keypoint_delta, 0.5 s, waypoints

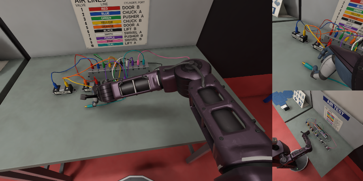R -202 490 350, -43 90 -11, -26 -1 97, 14, tips 15 21 91, 14 59 91, 5 36 62, -8 34 55, -18 33 50. Base. Head 0 50. Camera 530, 0 77 64, 100 0 0

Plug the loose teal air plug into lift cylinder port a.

R480543494499499505502499496t500500499i500499500m500500500r500500500l499500500 B500500500 E501500
